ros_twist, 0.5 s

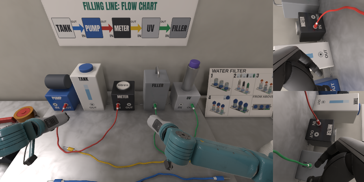R 463 -111 131, 59 -43 -68, 63 77 6, 13, tips 15 27 124, 15 67 125, 6 44 74. L 467 347 133, 52 47 -71, -67 74 0, 13, tips 15 -27 124, 15 -67 125, 6 -44 74. Base. Head 0 41. Camera 136 0 599, 75 0 -66, 0 -100 0

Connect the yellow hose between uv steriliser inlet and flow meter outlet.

right_twist: {linear: {x: -0.113, y: -0.210, z: -0.043}, angular: {x: 0.00, y: 0.01, z: -0.63}}
right_gripper: {position: 0.013}
right_thumb: {thumb_x: 0.000, thumb_y: 0.000, thumb_z: 0.000}
right_index: {index_x: 0.000, index_y: 0.000, index_z: 0.000}
right_middle: {middle_x: 0.000, middle_y: 0.000, middle_z: 0.000}
left_twist: {linear: {x: -0.122, y: -0.070, z: -0.048}, angular: {x: 0.01, y: -0.08, z: 0.66}}
left_gripper: {position: 0.013}
left_thumb: {thumb_x: 0.000, thumb_y: 0.000, thumb_z: 0.000}
left_index: {index_x: 0.000, index_y: 0.000, index_z: 0.000}
left_middle: {middle_x: 0.000, middle_y: 0.000, middle_z: 0.000}
cmd_vel: {linear: {x: 0.000, y: 0.000}, angular: {z: 0.000}}
head: {pan: 0.00, tilt: 0.00}
